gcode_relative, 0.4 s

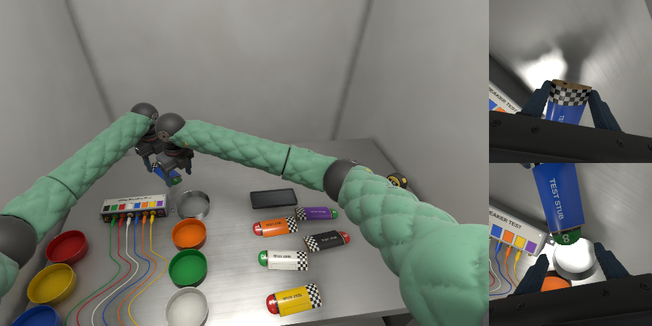R 846 -32 126, 8 4 -100, 48 -88 0, 72. L 972 33 96, 0 1 -100, 48 -88 -1, 59. Camera 149 -29 768, 71 -25 -66, -32 -95 0

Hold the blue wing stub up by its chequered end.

T1 G91 G1 X15.0 Y8.3 Z-24.9
T2 G91 G1 X0.1 Y0.2 Z-0.3 A0.0 B0.0 C0.0 S48.8
